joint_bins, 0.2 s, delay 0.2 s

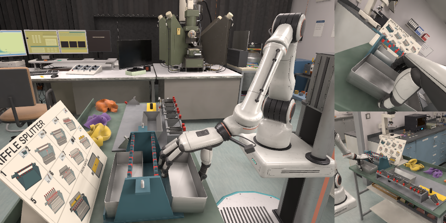R joints -46 8 130 -108 42 114, 538 311 48, 33 -1 -94, 94 6 33, 107, tips 21 -2 177, 30 126 178, 6 127 178, -18 128 173, -38 127 155. Torso joints 415. Base. Camera 610 928 509, -3 -94 -35, -100 3 1

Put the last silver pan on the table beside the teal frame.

124 127 133 114 140 137 255 128 120 127 128 136 128 128 139 128 128 135 128 128 133 125 128 128 128 128
